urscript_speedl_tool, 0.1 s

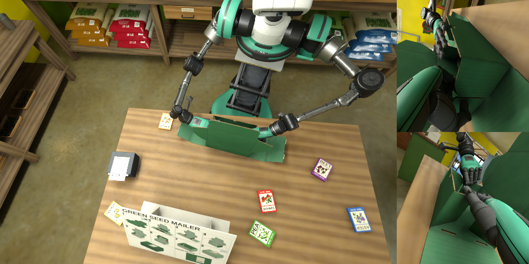R 32 987 448, 48 87 -11, 77 -47 -43, 28, tips 57 104 74, 26 141 100, 4 153 102, -17 145 97, -39 125 81. L 234 959 348, -26 84 -48, 94 11 -31, 0, tips 18 -36 108, 20 -50 107, 6 -45 62, -10 -43 56, -22 -42 51. Base. Camera 1778, -4 91 41, 100 4 0

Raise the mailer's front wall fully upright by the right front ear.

speedl(in_tool([0.000, 0.001, -0.003, 0.00, 0.00, 0.00]), a=5) # right
rq_move(176) # right
set_thumb([0.000, 0.000, 0.000]) # right
set_index([0.000, 0.000, 0.000]) # right
set_middle([0.000, 0.000, 0.000]) # right
set_ring([0.000, 0.000, 0.000]) # right
set_little([0.004, -0.014, 0.014]) # right
speedl(in_tool([0.000, 0.000, 0.000, 0.00, 0.00, 0.00]), a=5) # left
rq_move(255) # left
set_thumb([0.000, 0.000, 0.000]) # left
set_index([0.000, 0.000, 0.000]) # left
set_middle([0.000, 0.000, 0.000]) # left
set_ring([0.000, 0.000, 0.000]) # left
set_little([0.000, 0.000, 0.000]) # left
set_base([0.000, 0.000, 0.00])
